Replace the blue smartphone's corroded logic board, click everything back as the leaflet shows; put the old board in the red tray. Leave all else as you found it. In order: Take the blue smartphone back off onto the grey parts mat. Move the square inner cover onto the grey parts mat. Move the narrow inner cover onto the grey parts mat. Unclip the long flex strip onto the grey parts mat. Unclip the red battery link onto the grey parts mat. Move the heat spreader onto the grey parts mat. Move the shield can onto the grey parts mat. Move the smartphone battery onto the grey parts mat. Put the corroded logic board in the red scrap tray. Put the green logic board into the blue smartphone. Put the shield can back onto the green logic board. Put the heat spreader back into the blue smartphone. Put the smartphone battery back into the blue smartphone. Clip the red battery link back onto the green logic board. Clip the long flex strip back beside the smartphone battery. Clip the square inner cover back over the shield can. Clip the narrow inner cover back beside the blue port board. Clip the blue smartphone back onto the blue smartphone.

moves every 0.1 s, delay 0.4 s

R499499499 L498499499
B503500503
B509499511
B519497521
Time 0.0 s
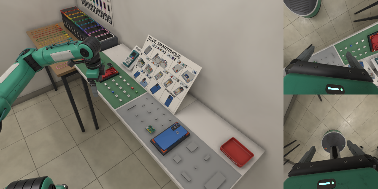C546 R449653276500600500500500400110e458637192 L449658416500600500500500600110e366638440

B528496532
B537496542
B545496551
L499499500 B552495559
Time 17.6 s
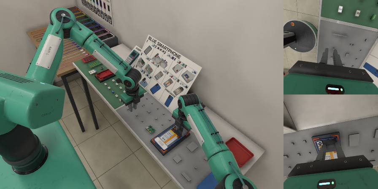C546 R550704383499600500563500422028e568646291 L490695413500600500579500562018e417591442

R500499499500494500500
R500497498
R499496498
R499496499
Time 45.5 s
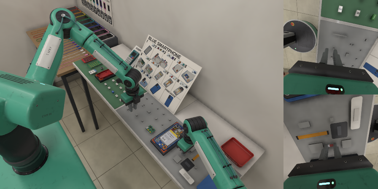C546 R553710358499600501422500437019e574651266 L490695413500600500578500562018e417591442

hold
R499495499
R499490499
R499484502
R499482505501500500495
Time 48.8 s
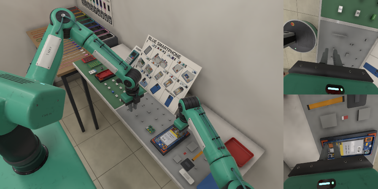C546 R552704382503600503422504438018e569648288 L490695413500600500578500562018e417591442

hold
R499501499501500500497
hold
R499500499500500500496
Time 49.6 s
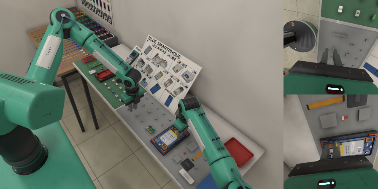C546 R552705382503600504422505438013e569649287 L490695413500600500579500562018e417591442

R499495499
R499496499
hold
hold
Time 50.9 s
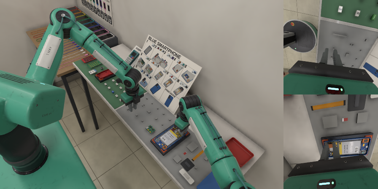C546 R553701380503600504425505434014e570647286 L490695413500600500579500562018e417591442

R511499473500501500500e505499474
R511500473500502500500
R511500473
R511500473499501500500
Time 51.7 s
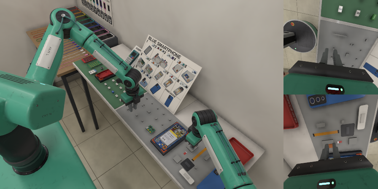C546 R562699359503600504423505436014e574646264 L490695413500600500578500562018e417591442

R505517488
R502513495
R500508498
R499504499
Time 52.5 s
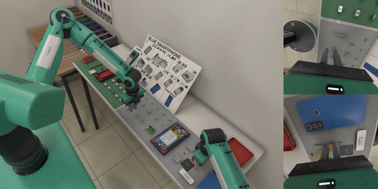C546 R569709345503600503422504438014e574650250 L490695413500600500578500562018e417591442

hold
hold
hold
hold
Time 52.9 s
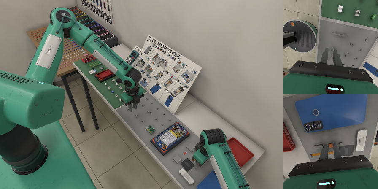C546 R568710346503600503422504438018e574649250 L490695413500600500579500562018e417591442

hold
R500495499
R499490499
R497485503
R495483508
R492481516
R488482523
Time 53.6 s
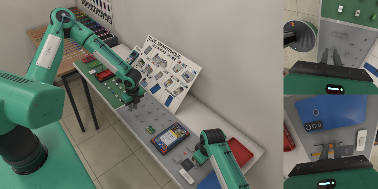C546 R569709346503600503422504438018e574649250 L490695413500600500579500562018e417591442

R487487527
R486493527e499496529
R486498526
R486499526
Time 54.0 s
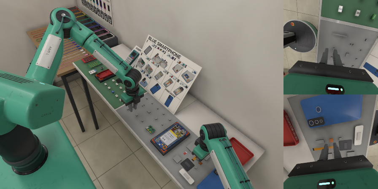C546 R567703349503600503422504438018e575647254 L490695413500600500578500562018e417591442

R487499526
R487499527
R487499527
R487500526
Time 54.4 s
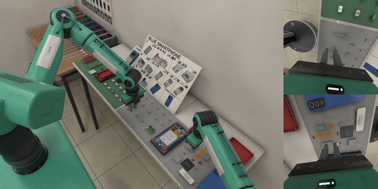C546 R562699360503600503422504438018e574645266 L490696413500600500578500562018e417591442

R487502526e492500528
R487503525
R490503519
R494503511
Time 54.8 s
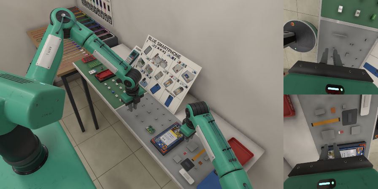C546 R556699372503600503422504438018e572646278 L490695413500600500579500562018e417591442

R497501504
hold
hold
hold
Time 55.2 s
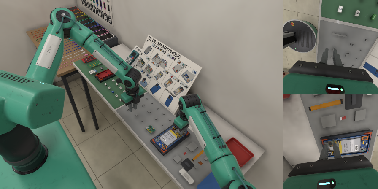C546 R551701382503600503422504438018e569647288 L490696413500600500579500562018e417591442

R500499499
hold
hold
hold
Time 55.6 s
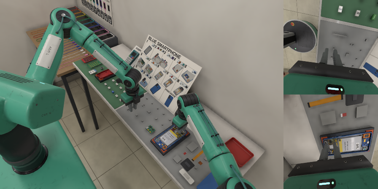C546 R551701383503600503422504438018e568647290 L490695413500600500579500562018e417591442

R500503499
R500508499
R500509499
R500506499
R499503498
R499501498
hold
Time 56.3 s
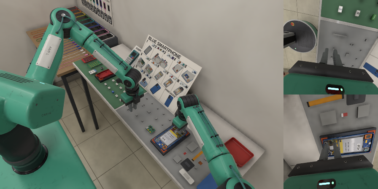C546 R551703383503600503422504438018e568648290 L490695413500600500578500562018e417591442

R499501499500500500495
hold
hold
hold
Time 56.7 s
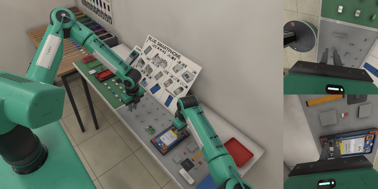C546 R551705383503600504422505438018e568649289 L490695413500600500578500562018e417591442

R499501499500499500500
R499501499500495500500
R499500499500491500500
R499498499500493501500
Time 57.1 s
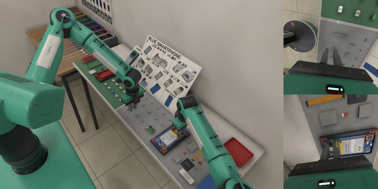C546 R551705383503600504422505438014e568649290 L490695413500600500579500562018e417591442

R499496499
hold
hold
hold
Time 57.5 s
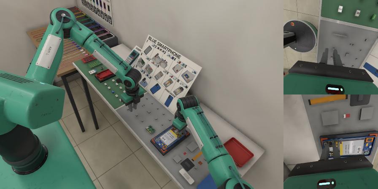C546 R551705383503600504427505432014e568649289 L490695413500600500579500562018e417591442

hold
R500494499
R500490498
R501491495
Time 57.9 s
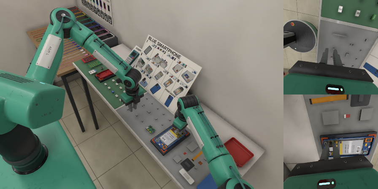C546 R551704383502600504428504431014e568648289 L490695413500600500579500562018e417591442

R504494490
R509495482500501500500e506495485
R513495474
R515496470500502500500
R514497469
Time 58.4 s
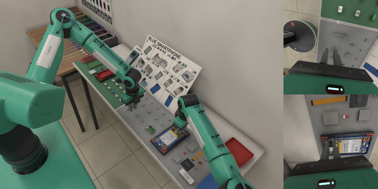C546 R551701383502600504428504431014e568647289 L490695413500600500578500562018e417591442

R514498470500501500500
R514499471500501500500
R514499471500502500500
R514499470500502500500e504496471
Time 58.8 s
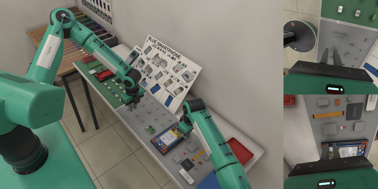C546 R556700374503600504426504432014e572646279 L490695413500600500578500562018e417591442

R515499470500502500500
R515499471
R514501471500501500500
R514504470500502500500
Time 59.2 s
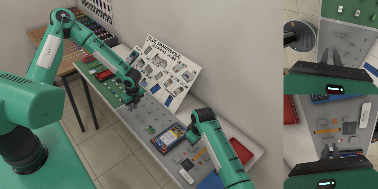C546 R562699362503600504425505434014e574646267 L490695413500600500578500562018e417591442

R514510470
R513515472499502500500
R510517479
R506516487
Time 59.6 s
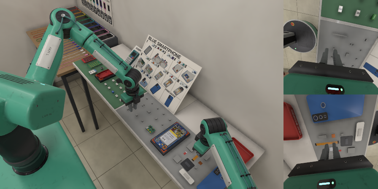C546 R568700350503600504424505435014e575645254 L490695413500600500578500562018e417591442

R502512493
R500508498
R499504500
R499502500500500500504
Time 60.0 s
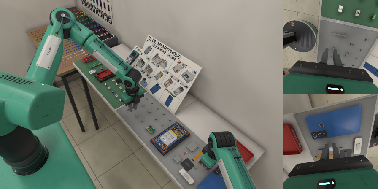C546 R574705339503600504422504437014e574647243 L490695413500600500578500562018e417591442

Re500498501
hold
hold
hold
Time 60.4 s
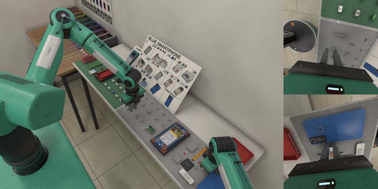C546 R575709337503600503422504437014e574649242 L490695413500600500578500562018e417591442

hold
hold
hold
hold
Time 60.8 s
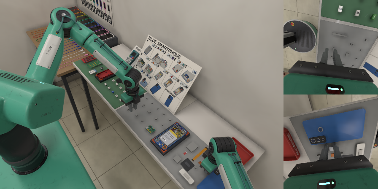C546 R575710337503600503422504437018e574649242 L490695413500600500579500562018e417591442

R498499500
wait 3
R499494500
R499490500
R496485503501500500500
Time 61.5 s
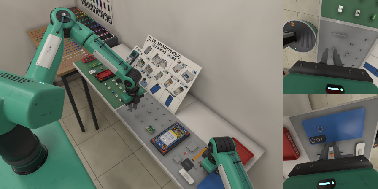C546 R575710337503600503422504437018e574649242 L490695413500600500579500562018e417591442

R491483507502500501540
R482481516502500502540
R476482523503500503540
R472487526504500504536e502499523
R472494526504500504500e501502523
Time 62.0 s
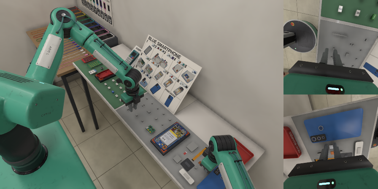C546 R574706338502600504422504437018e574648242 L490695413500600500578500562018e417591442

R471498526504500504500e500505525
R471498526504500504500e499506525
R472499526504500504500e499506523
R472499526504499504500e498506525
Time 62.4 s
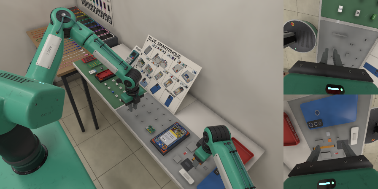C546 R565700346498600508422504438082e575647249 L490696413500600500578500562018e417591442

R472500526504499504500e497509525
R472500526504500504500e496509525
R472502526504500505500e496509523
R473503524504500504500e495508524
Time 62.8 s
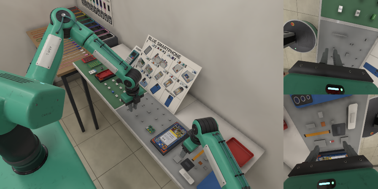C546 R554699357493599513422503438082e574648258 L490695413500600500579500562018e417591442

R479503518503500503500
R486502511502500502500
R494501504
hold
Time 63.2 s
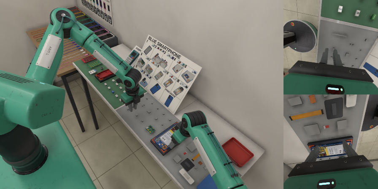C546 R542700369487597518422501437082e573651268 L490695413500600500579500562018e417591442

hold
hold
hold
hold
